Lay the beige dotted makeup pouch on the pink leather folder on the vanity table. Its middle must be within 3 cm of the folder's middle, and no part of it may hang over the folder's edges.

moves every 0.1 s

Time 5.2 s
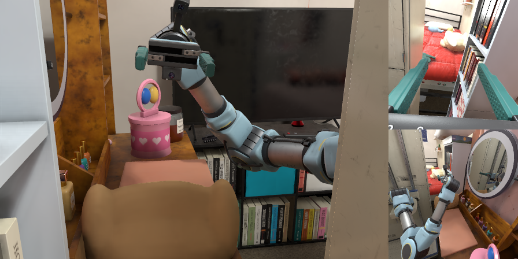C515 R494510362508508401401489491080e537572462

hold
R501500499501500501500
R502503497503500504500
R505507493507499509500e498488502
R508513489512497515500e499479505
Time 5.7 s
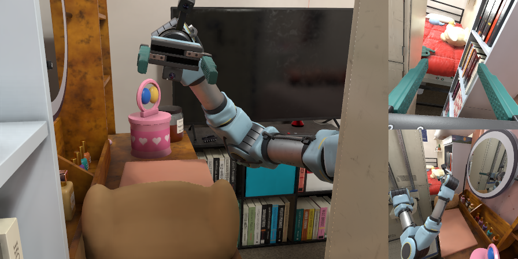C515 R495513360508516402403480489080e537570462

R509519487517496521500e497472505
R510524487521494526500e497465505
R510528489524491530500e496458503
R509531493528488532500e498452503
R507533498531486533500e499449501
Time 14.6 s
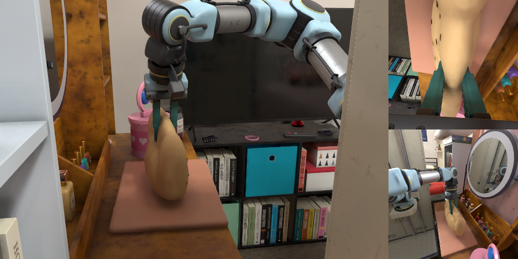C515 R484556429494595531402500479021e563496459

R500512509501511501500
R500514505501506501500e497507504
R500515503500502500500
R501513502
R501508500
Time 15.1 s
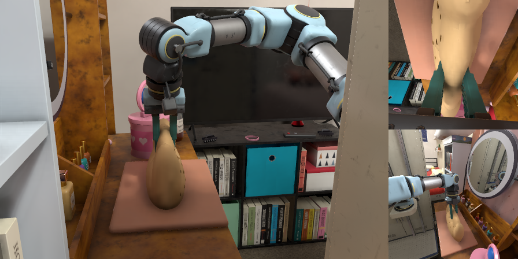C515 R484564432497595532401500490021e562499460

R500503499
hold
hold
hold
R501500500500500500540
R501500500500500500540
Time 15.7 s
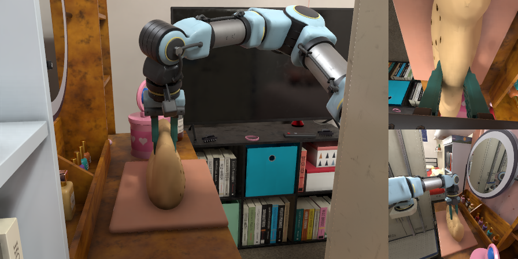C515 R484565432497595532401500489034e561499460

R500500500500500500538
R500499500
hold
hold
hold
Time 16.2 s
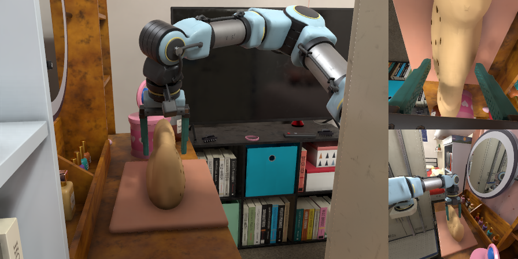C515 R484565432497595532401500489072e561499460

hold
R500498499500500500508
R500494498
R501489497
R501483496
R501476495
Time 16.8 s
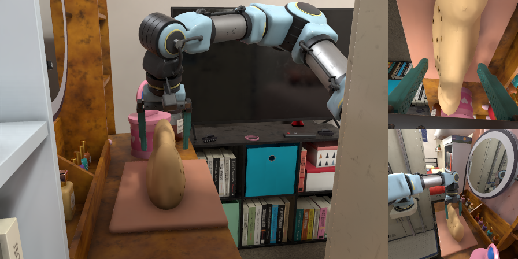C515 R484562431497595532401500489080e562497459

R502470493
R502465491e505477485
R502460489e508469479
R501461489e506473481
R501466489e504478484
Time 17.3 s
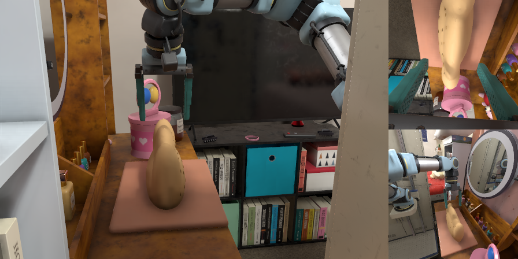C515 R485542426496595532401500489080e564485451

R502474491e505479484
R501482494e506482485
R501490497e504489490
Re502495496
hold
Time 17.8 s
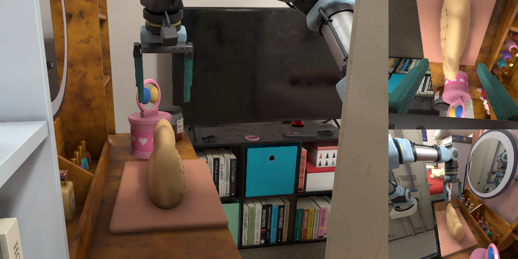C515 R485533423497595532401500490080e566477445

R500500500
hold
hold
hold
hold
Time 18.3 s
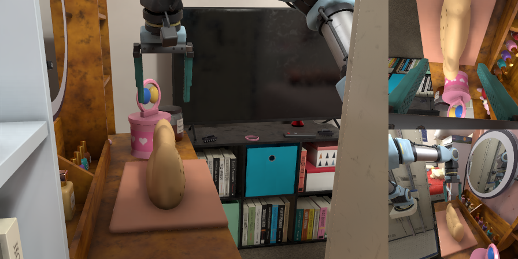C515 R485534423497595532401500490080e566477445

hold
hold
hold
hold
hold
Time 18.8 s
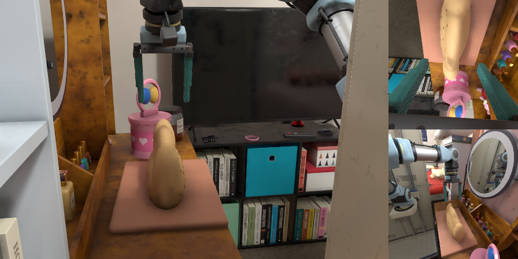C515 R485534423497595532401500490080e566477445

done
